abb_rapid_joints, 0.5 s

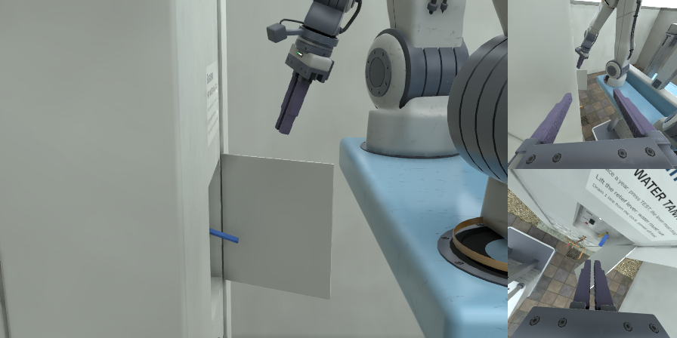R joints 71 0 143 37 28 52, 441 -440 1249, 34 -12 -93, 40 -88 26, 6. L joints 10 10 103 51 109 61, 553 53 1497, -39 -82 -43, -92 37 14, 80. Torso joints 961. Camera 468 572 1419, 3 -97 -24, -100 -3 -1
T_ROB_R: MoveAbsJ [70.5,0.5,143.2,36.7,27.7,51.8], vmax, fine, tool0;
T_ROB_R: g_MoveTo 5.8;
T_ROB_L: MoveAbsJ [10.2,9.8,102.6,51.0,109.1,61.3], vmax, fine, tool0;
T_ROB_L: g_MoveTo 80.0;
Set_torso [961.2];

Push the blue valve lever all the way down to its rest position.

T_ROB_R: MoveAbsJ [68.9,18.6,143.2,86.3,19.7,-14.3], vmax, fine, tool0;
T_ROB_R: g_MoveTo 0.0;
